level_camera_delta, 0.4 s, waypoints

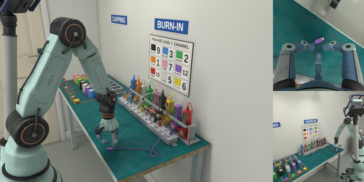R -133 650 934, 4 100 0, -48 2 87, 23, tips 0 -20 133, 17 10 132, -17 10 133. Base. Camera 683, 0 37 93, 100 1 0

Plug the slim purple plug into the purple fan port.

R495533493500498500499t500499500i500500500m500500500 B500500500
